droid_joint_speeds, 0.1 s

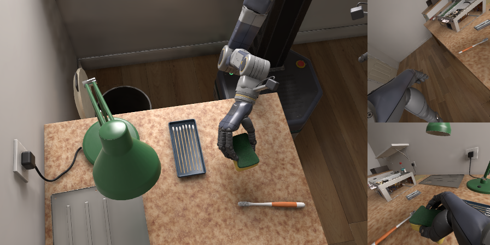R joints 42 28 -25 111 -4 -72 74, 569 -387 842, 77 16 -61, 31 -94 14, 44, tips 15 16 124, 21 75 125, 4 76 125, -13 72 122, -28 72 109. L joints 6 111 -68 86 72 -108 78, 468 -30 985, 0 0 -100, -100 -8 0, 96, tips 15 12 123, 21 -106 124, 4 -106 125, -13 -107 122, -28 -104 102. Torso joints 366. Camera 935 -647 1810, -44 11 -89, 17 98 3

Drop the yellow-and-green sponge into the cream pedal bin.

[0.09, -0.04, 0.04, 0.11, 0.09, -0.04, -0.11, 0.68, 0.002, -0.011, 0.003, 0.000, 0.000, 0.000, 0.000, 0.000, 0.000, 0.000, 0.000, 0.000, 0.000, 0.000, 0.000, 0.00, 0.00, 0.00, 0.00, 0.00, 0.00, 0.00, 0.00, 0.000, 0.000, 0.000, 0.000, 0.000, 0.000, 0.000, 0.000, 0.000, 0.000, 0.000, 0.000, 0.000, 0.000, 0.000, 0.000]
